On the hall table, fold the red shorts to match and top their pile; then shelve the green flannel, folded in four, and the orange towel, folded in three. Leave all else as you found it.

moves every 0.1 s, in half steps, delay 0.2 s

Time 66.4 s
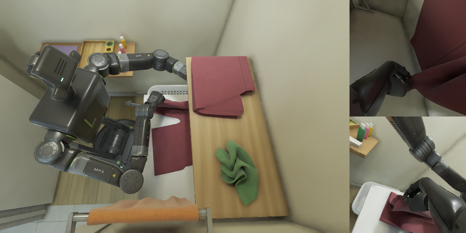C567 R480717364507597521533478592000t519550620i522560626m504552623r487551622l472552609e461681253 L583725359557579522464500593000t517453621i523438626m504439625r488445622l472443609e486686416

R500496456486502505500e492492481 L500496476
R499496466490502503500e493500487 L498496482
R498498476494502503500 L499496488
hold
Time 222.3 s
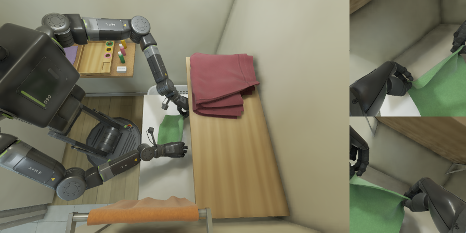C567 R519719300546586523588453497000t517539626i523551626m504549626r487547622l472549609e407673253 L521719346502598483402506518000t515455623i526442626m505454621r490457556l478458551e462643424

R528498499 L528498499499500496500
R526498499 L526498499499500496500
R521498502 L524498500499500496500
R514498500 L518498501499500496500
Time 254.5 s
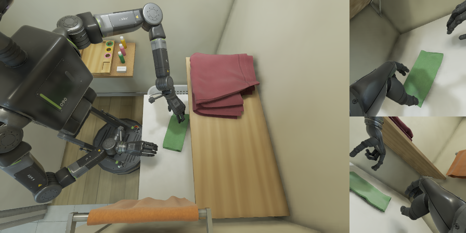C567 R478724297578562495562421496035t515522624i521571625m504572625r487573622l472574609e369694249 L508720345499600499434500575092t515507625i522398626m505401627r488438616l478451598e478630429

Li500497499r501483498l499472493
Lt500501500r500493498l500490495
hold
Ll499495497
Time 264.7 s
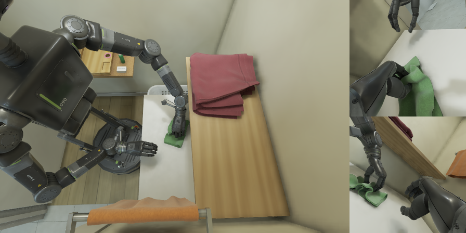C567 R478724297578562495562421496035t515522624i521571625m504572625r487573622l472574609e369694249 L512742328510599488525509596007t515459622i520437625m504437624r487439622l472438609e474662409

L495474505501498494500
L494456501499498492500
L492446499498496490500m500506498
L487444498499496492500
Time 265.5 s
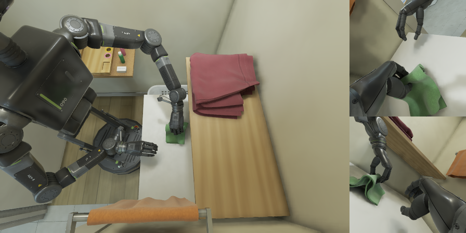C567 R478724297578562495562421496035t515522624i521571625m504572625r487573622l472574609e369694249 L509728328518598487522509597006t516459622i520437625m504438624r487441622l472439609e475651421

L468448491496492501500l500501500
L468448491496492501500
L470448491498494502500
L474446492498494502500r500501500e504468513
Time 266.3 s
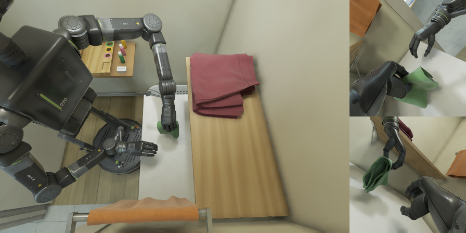C567 R478724298578562495562421496035t515522624i521571625m504572625r487573622l472574609e369694249 L499708325517597485513512598006t516458622i521437625m504438624r487441622l472440609e476641427

L486454490499494506500
L488462492501494504500
L491472493501496504500
L493482495
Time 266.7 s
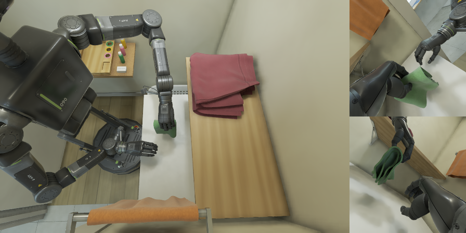C567 R478724297578562495562421496035t515522624i521571625m504572625r487573622l472574609e369694249 L495698324514598485508514599006t515458622i521437625m504438624r487441622l472440609e477637428

hold
Lt503480491
hold
L500498500
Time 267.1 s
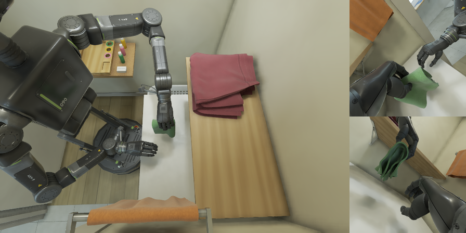C567 R478724297578562495562421496035t515522624i521571625m504572625r487573622l472574609e369694249 L494695323512598486506513599006t515458622i521437625m504438624r487441622l472440609e477636428

hold
hold
hold
Lm500507498
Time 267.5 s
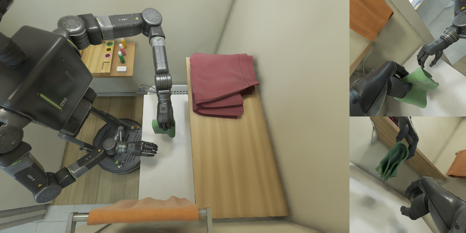C567 R478724297578562495562421496035t515522624i521571625m504572625r487573622l472574609e369694249 L494695323512598486506513599006t515458622i521437625m504437625r487441622l472440609e477636428

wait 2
Lr500502499
hold
L498496498
L496486499498498498500
L494472499498494498500
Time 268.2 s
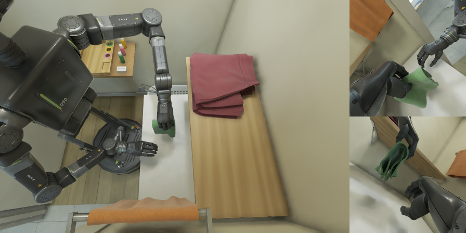C567 R478724297578562495562421496035t515522624i521571625m504572625r487573622l472574609e369694249 L494695323512598486506513599006t515458622i521437625m504438625r487441622l472440609e477636428

L492458501496492499500
L490446502496490501500
L488434502494490499500e495474517
L488424500494488499500e495470519
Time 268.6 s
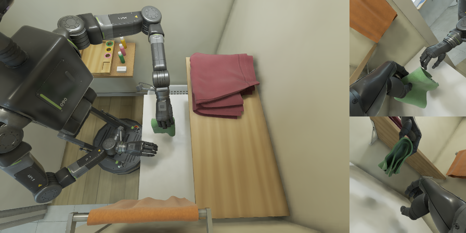C567 R478724297578562495562421496035t515522624i521571625m504572625r487573622l472574609e369694249 L493689323514598484503516599006t515458622i521437625m504438625r487441622l472440609e477634429

L488422502492488499500e493470519
L490422502492486499500
L494420503494486499500
L494422501494486501500
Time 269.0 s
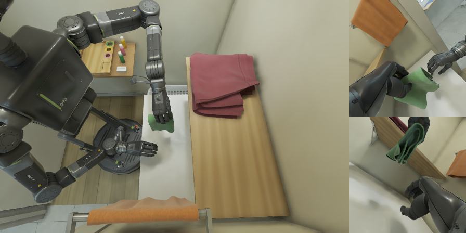C567 R478724297578562495562421496035t515522624i521571625m504572625r487573622l472574609e369694249 L491672323516597480493521597006t515458622i521437625m504438625r487441622l472440609e475628434

L496422503492486499500
L496420503490486500500
L499422504490486500500
L501422504487484498500
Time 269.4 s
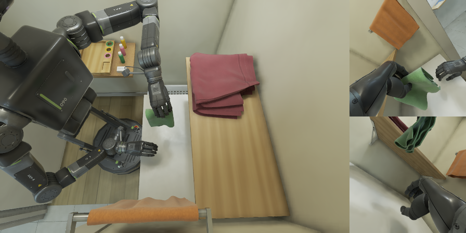C567 R478724297578562495562421496035t515522624i521571625m504572625r487573622l472574609e369694249 L490658324518596477485526595006t515458622i521437625m504438625r487441622l472440609e475624435

L503424506486482498500i500515495e492474514
L505422505486482498500t504480491e492474512
L509422505486482498500l500501500e493476509
L509424505486482498500e495478505
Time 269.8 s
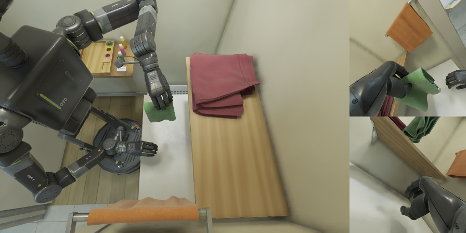C567 R478724297578562494562421496035t515522624i521571625m504572625r487573622l472574609e369694249 L491643325522593471474534590006t514458622i521438625m504437625r487441622l472440609e473619438

L511422506486482498500
L513424506486484498500m500508497
L513434506486486498500t504480491
L513448504489488498500
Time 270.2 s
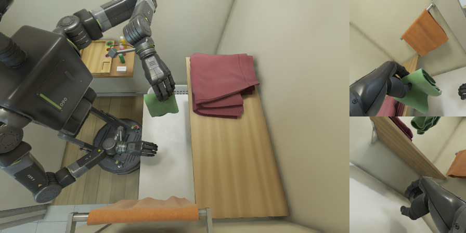C567 R478724298578562495562421496035t515522624i521571625m504572625r487573622l472574609e369694249 L494625326527589464463545581005t514458622i522438625m504437625r487441622l472441609e472614439

L511458502492490499500
L506470501494492499500
L502484500
hold
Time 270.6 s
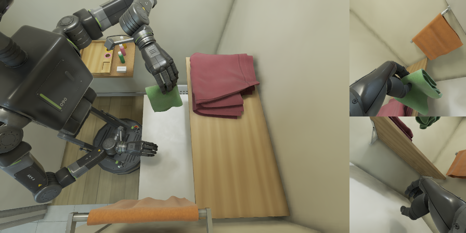C567 R478724298578562494562421496035t515522624i521571625m504572625r487573622l472574609e369694249 L496617327530587460458550576005t514458622i522437625m504437625r487441622l472441609e472612439

hold
hold
hold
hold
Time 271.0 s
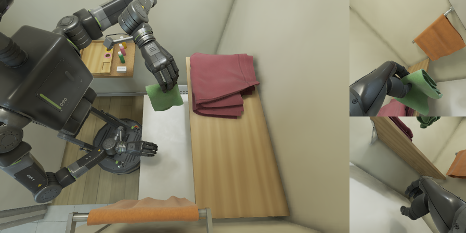C567 R478724298578562494562421496035t515522624i521571625m504572625r487573622l472574609e369694249 L496616327531586460457550575005t514458622i522437625m504437625r487441622l472441609e472611439

B502497492
B505491477
B509483459
B511477445
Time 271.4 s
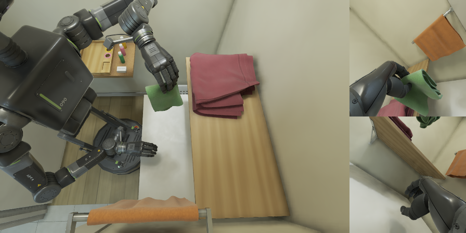C567 R477724296578562493562421495035t515522624i521571625m504572625r487573622l472574609e368694249 L496616325531586459458551576005t514457622i522437625m504437625r487441622l472441609e472611438

B513474437
B513473436
B512476443
B509482456
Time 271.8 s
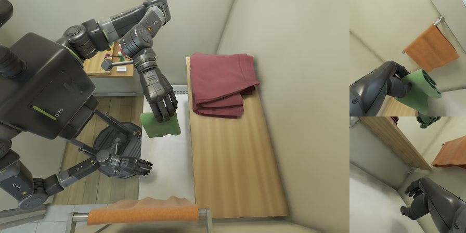C567 R469724267576562479560421484035t515522624i521571625m504572625r487573622l472574609e353694241 L493616292523586455473550582005t515457622i522437625m504437625r487441622l472441609e491611407

B505491475
Lt503480491
hold
hold
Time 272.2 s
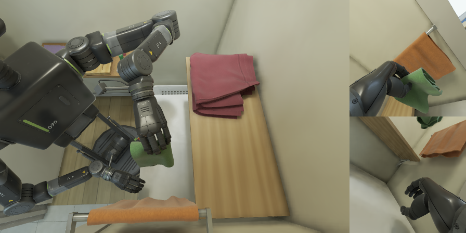C567 R464724254574562473558421479035t515522624i521571625m504572625r487573622l472574609e345694239 L489616277519586453480550584005t515457622i522437625m504437625r487441622l472441609e497611393

hold
Lr501502500
hold
hold
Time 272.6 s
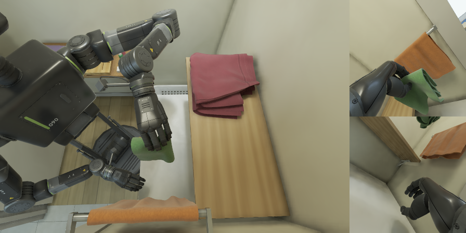C567 R464724256574562473558421479035t515522624i521571625m504572625r487573622l472574609e346694239 L489616279519586453480550584005t515457622i522437625m504437625r487441622l472441609e497611394

hold
hold
hold
hold
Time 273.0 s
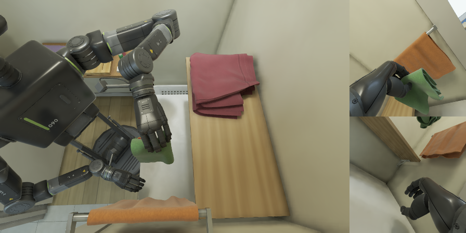C567 R464724256574562473558421479035t515522624i521571625m504572625r487573622l472574609e346694239 L489616279519586453480550584005t515457622i522437625m504437625r488442622l472441609e497611393

hold
L513498498
L526496499498500501500
L545496496496500500500
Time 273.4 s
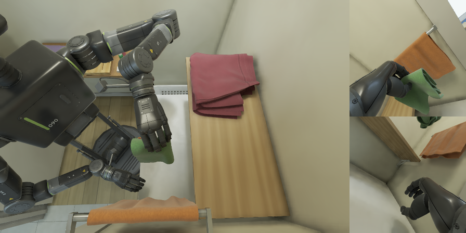C567 R464724256574562473558421479035t515522624i521571625m504572625r487573622l472574609e346694239 L489616279519586453480550584005t515457622i522437625m504437625r488442622l472441609e497611393

L557496494496500500500
L573496489496498500500
L580496486494498501500
L582496480493500499500
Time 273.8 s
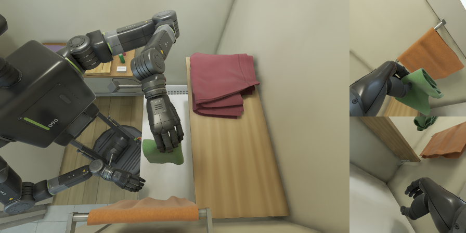C567 R464724256574562473558421479035t515522624i521571625m504572625r487573622l472574609e346694239 L501615277519585451479552583005t515457622i522437625m504437625r488442622l472441609e497614394

L580496477493500499500
L578496473493500499500e508506476
L575498471492498502500e509506473
L570498470491498500500e508504471
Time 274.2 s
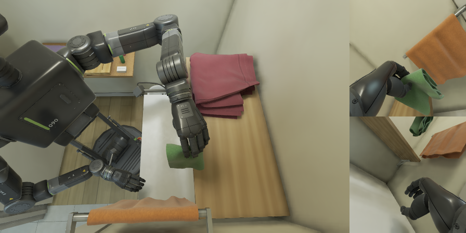C567 R464724256574562473558421479035t515522624i521571625m504572625r487573622l472574609e346694239 L518615273519583447479556580005t515457622i522437625m504437626r488442622l472441609e498616391

L567500468493498499500
L566508461492498497500
L562512454492496497500
L560520449491496495500
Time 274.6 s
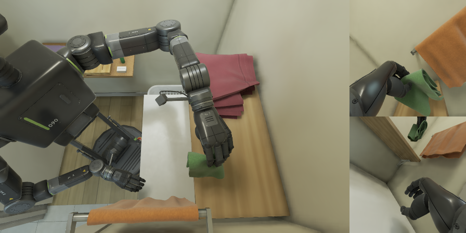C567 R464724256574562473558421479035t515522624i521571625m504572625r487573622l472574609e346694239 L531615267519580444478559578005t515457622i522437625m504437626r488442622l472441609e500616386

L555524444491496495500
L547524446492496497500
L539522452493496499500
L528516462495498498500
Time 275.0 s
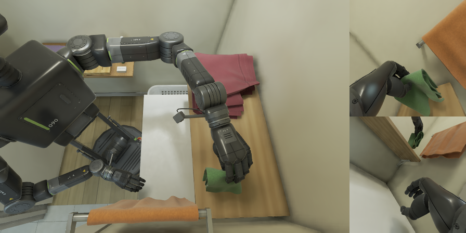C567 R464724256574562473558421479035t515522624i521571625m504572625r487573622l472574609e346694239 L543620257522577440478564574005t515457622i522437626m504437626r488442622l472441609e502620375

L518512473496498497500
L507504488
L501500497
hold
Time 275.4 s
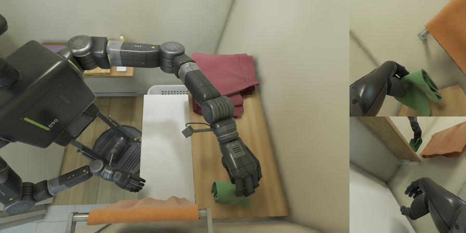C567 R464724255574562473558421479035t515522624i521571625m504572625r487573622l472574609e346694239 L549623249523575438478566571005t515457622i522437626m504437626r488442622l472441609e502624365

hold
hold
hold
hold
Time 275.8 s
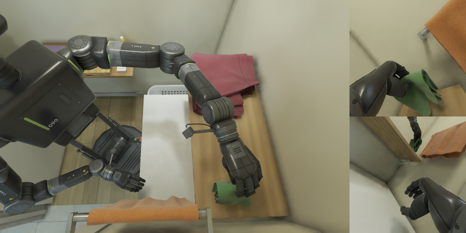C567 R464724256574562473558421479035t515522624i521571625m504572625r487573622l472574609e346694239 L549623249523575438478567571005t515457622i522437626m504437626r488442622l472441609e502624365

L494496501
hold
hold
L498496501
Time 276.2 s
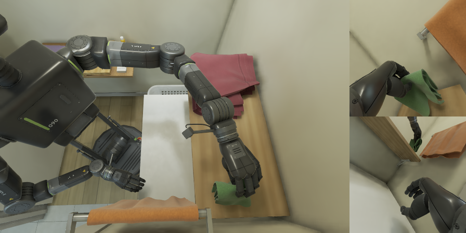C567 R464724255574562473558421479035t515522624i521571625m504572625r487573622l472574609e346694239 L549623249523575438477567571005t515457622i522437626m504437626r488442622l472441609e502624365

hold
hold
hold
hold
hold
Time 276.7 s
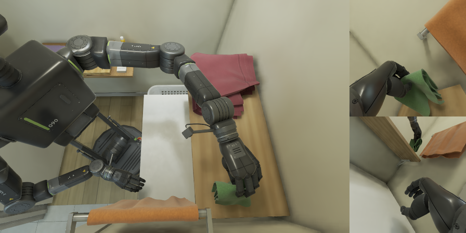C567 R464724255574562473558421479035t515522624i521571625m504572625r487573622l472574609e346694239 L549623249523575438477567571005t515457622i522437626m504437626r488442622l472441609e502624365

hold
hold
hold
Le502482504
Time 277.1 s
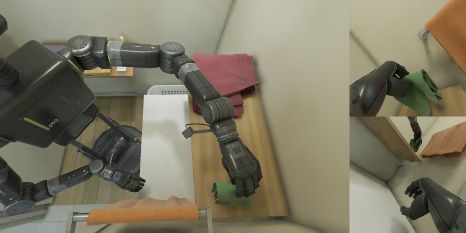C567 R464724255574562473558421479035t515522624i521571625m504572625r487573622l472574609e346694239 L549623249523575438478567571005t515457622i522437626m504437626r488442622l472441609e502624365

Le502460513
Le498450514
Le499452507
Le495454509
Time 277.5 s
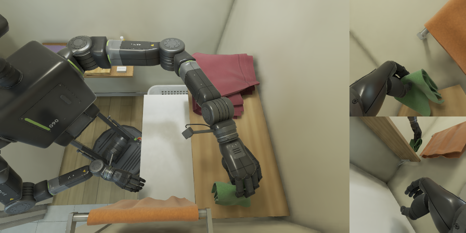C567 R464724255574562473558421479035t515522624i521571625m504572625r487573622l472574609e345694239 L549623249523575438477567571005t515457622i522437626m504437626r488442622l472441609e502618367

Le495456504
Le495460503
Le496464497
Le495466498
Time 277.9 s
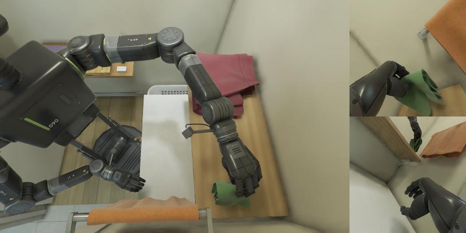C567 R464724255574562473558421479035t515522624i521571625m504572625r487573622l472574609e345694239 L549623249523575438477567571005t515457622i522437626m504437626r488442622l472441609e502611367

hold
Le497488499
hold
hold
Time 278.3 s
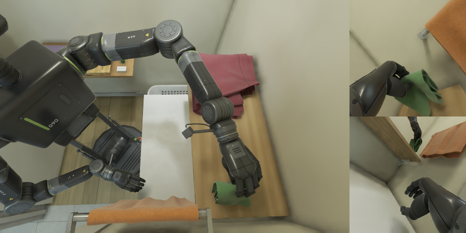C567 R464724255574562473558421479035t515522624i521571625m504572625r487573622l472574609e345694239 L549623249523575438477567571005t515457622i522437626m504437626r488442622l472441609e501604367

hold
hold
hold
hold
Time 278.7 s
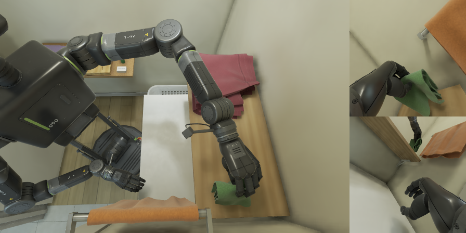C567 R464724255574562473558421479035t515522624i521571625m504572625r487573622l472574609e345694239 L549623249523575438477567571005t515457622i522437626m504437626r488442622l472441609e501604367

L497498490498502501500
L498498479
L500500467498502501500
L501498460497502499500
L501500455496504500500
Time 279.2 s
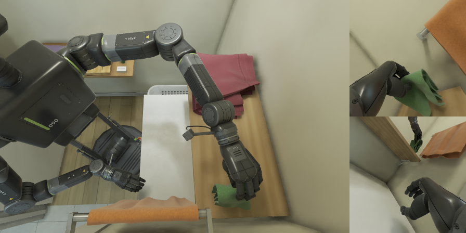C567 R464724256574562473558421479035t515522624i521571625m504572625r487573622l472574609e345694239 L549623246522574437478567571005t515457622i522437626m504437626r488442622l472441609e501606363

L501500457496504500500
L501502466496504500500
L500504478496504500500
L500506491496504500500
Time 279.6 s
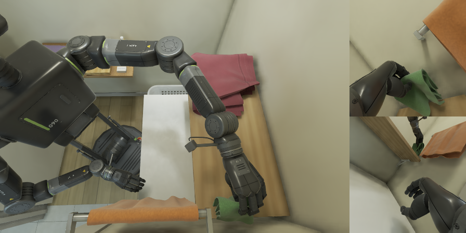C567 R464724255574562473558421479035t515522624i521571625m504572625r487573622l472574609e345694239 L549624237520573434480569570005t515457622i522437626m504437626r488442622l472441609e501612354

L498508501498504501500
L497514517498504501500
L496518529
L493522537500502500500
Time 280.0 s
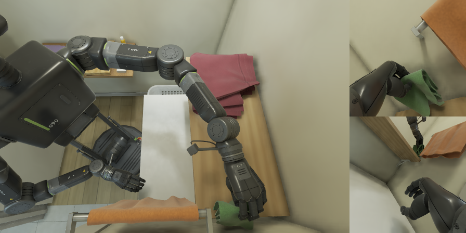C567 R464724255574562473558421479035t515522624i521571625m504572625r487573622l472574609e345694239 L549626236518572433481570569005t515457622i522437626m504437626r488442622l472441609e501617354

L493520537502502499500
L492522535504502498500e501504539
L493524532504502498500e502502532
L494522529506502499500e501500529
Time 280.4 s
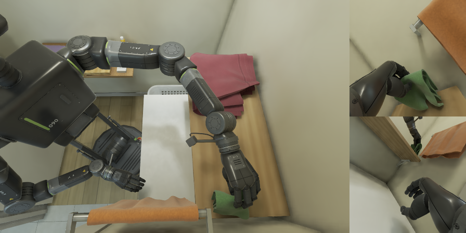C567 R464724256574562473558421479035t515522624i521571625m504572625r487573622l472574609e345694239 L549631244517572433483569570005t515457622i522437626m504437626r488442622l472441609e502620361

L493524528506502499500
L491522527508502498500
L493524528510502497500
L491524527512504497500
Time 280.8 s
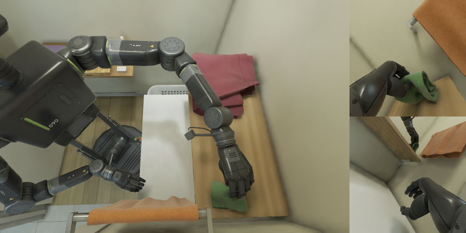C567 R464724255574562473558421479035t515522624i521571625m504572625r487573622l472574609e345694239 L548636249517574436484567573005t515457622i522437626m504437626r488442622l472441609e502620366

L492526524513504496500
L490528520515504495500
L493528517515504495500
L493526512516504497500
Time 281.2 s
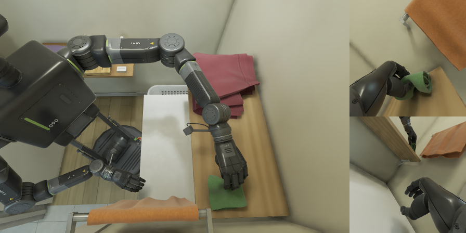C567 R464724256574562473558421479035t515522624i521571625m504572625r487573622l472574609e345694239 L547643255518580443488560579005t515457622i522437625m504437626r488442622l472441609e502619371

L493522508514504498500i498516494
L495516504510504497500
L496514502508504498500
L496506502
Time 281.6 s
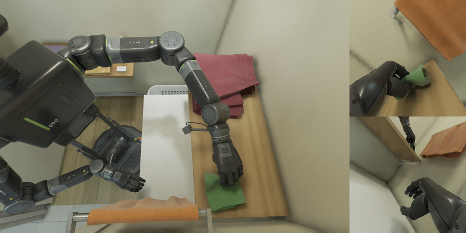C567 R464724255574562473558421479035t515522624i521571625m504572625r487573622l472574609e345694239 L546647257518584449491553585005t515457622i521437625m504437626r488442622l472441609e502618371

hold
L498498501
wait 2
L497498495
L498500487
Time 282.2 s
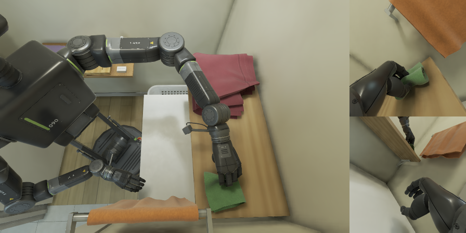C567 R464724256574562473558421479035t515522624i521571625m504572625r487573622l472574609e345694239 L546649257518585451492551586005t515457622i521437625m504438625r488442622l472441609e502619370

L498500483
L497500484
Lt502488495i500511497m501505498r500499500l500498500
L497496499t501501500i500505499m501502499r500497499l500496500
